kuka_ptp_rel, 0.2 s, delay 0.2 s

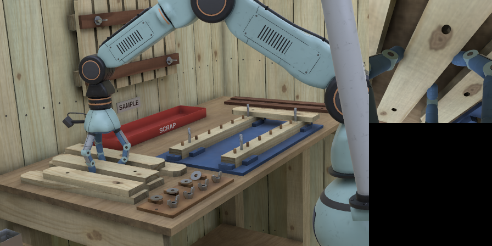R joints -12 37 74 -1 58 111, 566 126 32, 0 2 -100, -15 -99 -2, 65, tips 0 -46 146, 31 22 145, -31 22 145. Torso joints 167. Base. Camera -271 1234 467, 46 -86 -24, -89 -46 -6

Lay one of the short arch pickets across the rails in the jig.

PTP_REL {A1 0.04, A2 -1.19, A3 -0.70, A4 0.04, A5 1.88, A6 -0.10}
GRIP(45.4)
